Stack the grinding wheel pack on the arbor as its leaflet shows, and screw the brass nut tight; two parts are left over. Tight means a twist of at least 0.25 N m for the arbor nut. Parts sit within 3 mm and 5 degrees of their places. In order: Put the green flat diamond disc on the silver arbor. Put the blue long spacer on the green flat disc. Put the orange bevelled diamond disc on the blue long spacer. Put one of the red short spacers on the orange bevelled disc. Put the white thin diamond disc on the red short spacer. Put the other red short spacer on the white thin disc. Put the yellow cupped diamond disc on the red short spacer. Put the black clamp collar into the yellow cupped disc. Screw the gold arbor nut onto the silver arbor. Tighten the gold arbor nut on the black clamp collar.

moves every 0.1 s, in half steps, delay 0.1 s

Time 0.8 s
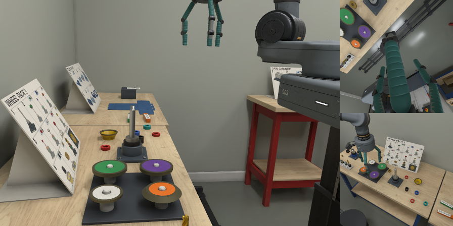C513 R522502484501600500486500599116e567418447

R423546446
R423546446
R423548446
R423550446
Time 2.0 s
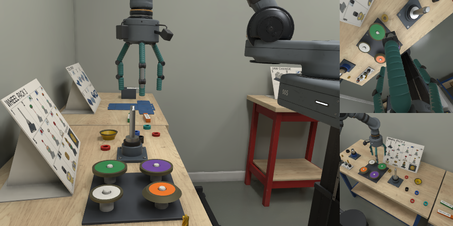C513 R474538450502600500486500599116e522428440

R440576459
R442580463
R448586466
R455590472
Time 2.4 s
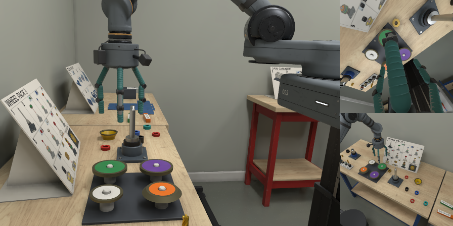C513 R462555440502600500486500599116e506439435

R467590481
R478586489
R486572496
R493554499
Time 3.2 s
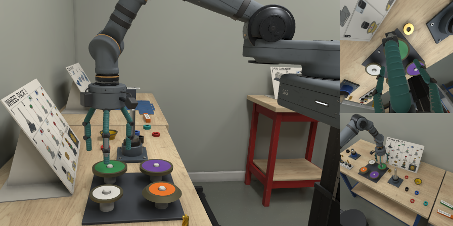C513 R455580436500600500486500599116e490459433

hold
R498504501
R503520501
R505538502
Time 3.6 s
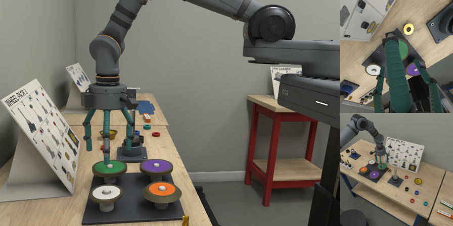C513 R455580436500600500486500599116e490459433

R505548502
R503546501
R502536499
R500524500
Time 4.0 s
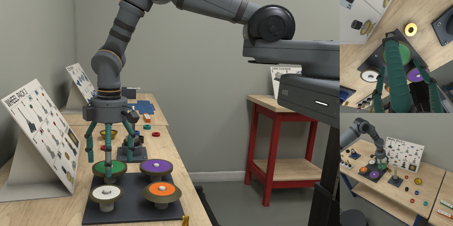C513 R456590436501600500486500599116e488465434

R500512500
hold
hold
hold
R500500500500500500470
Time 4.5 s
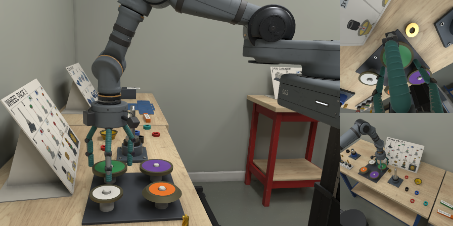C513 R456592436500600500486500599116e487468434

hold
hold
hold
hold
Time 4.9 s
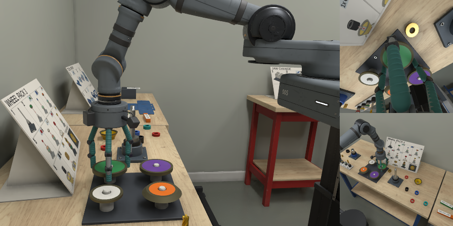C513 R456592436500600500486500599100e487468434

hold
hold
hold
hold
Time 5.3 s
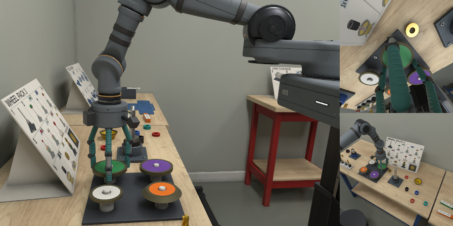C513 R456592436500600500486500599099e487468434

hold
R500478500
R500452500
R499424503
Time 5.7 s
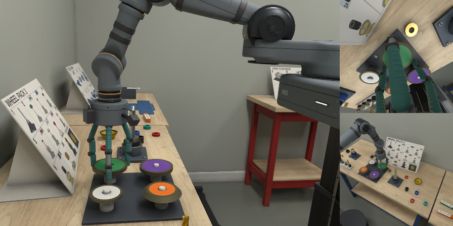C513 R456589436500600500486500599098e487467434

R502406508
R506398520
R508398532
R509404547
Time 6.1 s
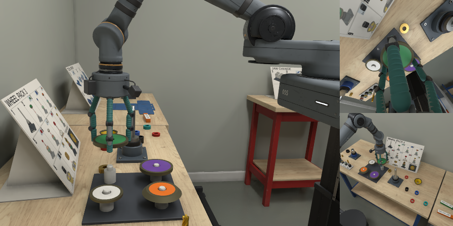C513 R457569439500600500486500599098e494452434

R511412562
R513426579
R515440592
R516456602
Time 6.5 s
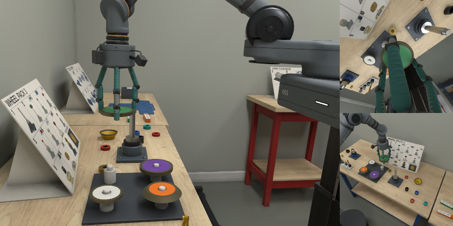C513 R459552453500600500486500599098e504442441

R518470606
R518482606
R518492606
R517510595
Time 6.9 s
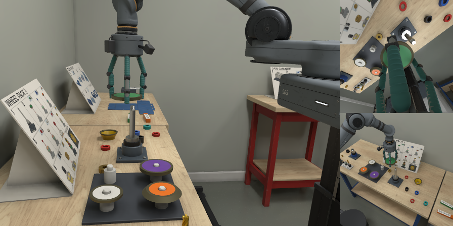C513 R463546476500600499486501599098e509442454

R515524583
R509532552
R502534521
R499522503
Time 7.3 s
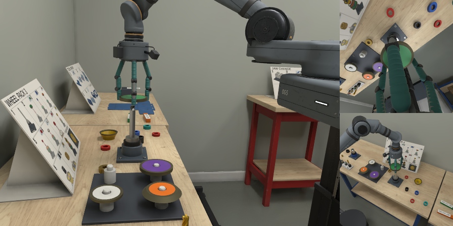C513 R466551491500600499486501599098e510448465

hold
R499498498
hold
hold
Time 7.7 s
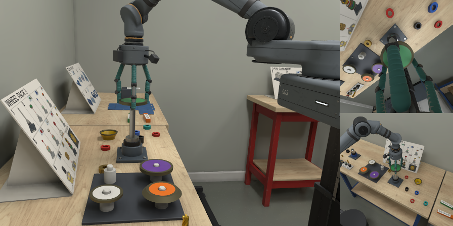C513 R465553491500600500486500599098e509449466

hold
R498510496
R497520495
R498528496
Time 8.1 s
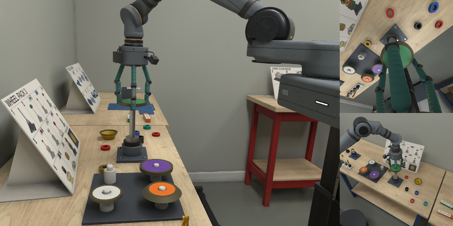C513 R465555491500600500486500599098e509450466

R499534498
R500548500
R500562500
R498574501
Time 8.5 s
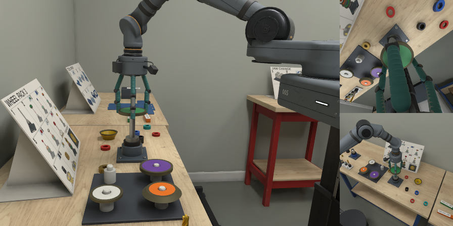C513 R465564490500600500486500599098e506454467

R500576500
R500570500
R500560500
R500542500
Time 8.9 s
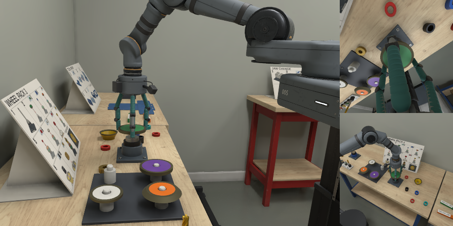C513 R465580490501600500486501599098e502464469

R500524500
R500510500
hold
hold
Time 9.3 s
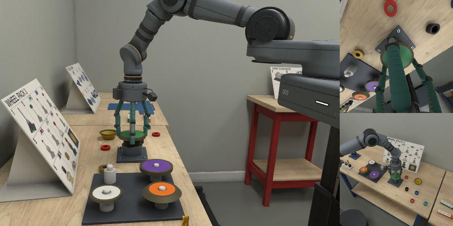C513 R465585490500600500486500599098e501469470

R500504500500500500511
hold
R500500500
R500492500
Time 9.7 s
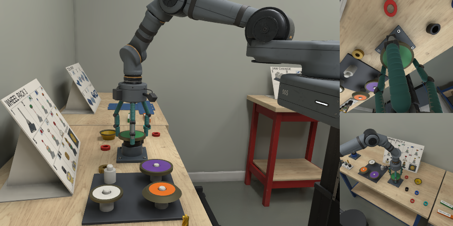C513 R465586490500600500486500599109e501469470

R500474500
R500454500
R500430500
R502414499
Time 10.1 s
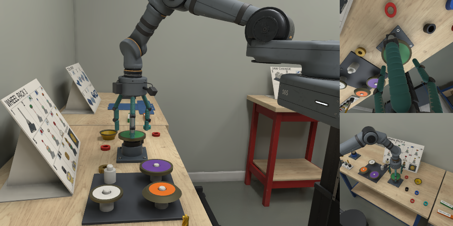C513 R465578490500600500486500599110e502465469

R502404499
R502402499
R500406500
R500418500
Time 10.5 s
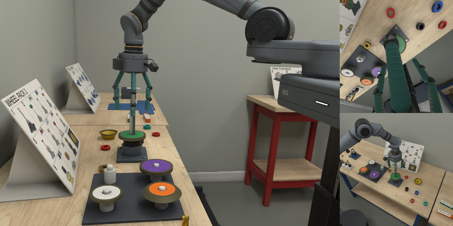C513 R465557490499600500486500599110e507452466

R500438500
R500456500
R500478500
hold
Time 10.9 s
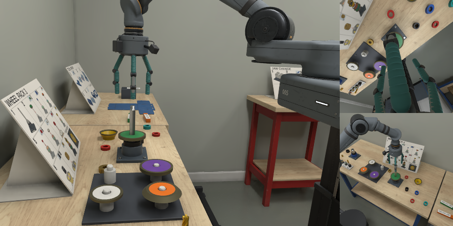C513 R465545490500600500486500599110e511446464

hold
R500500500
B500494500
B500484500
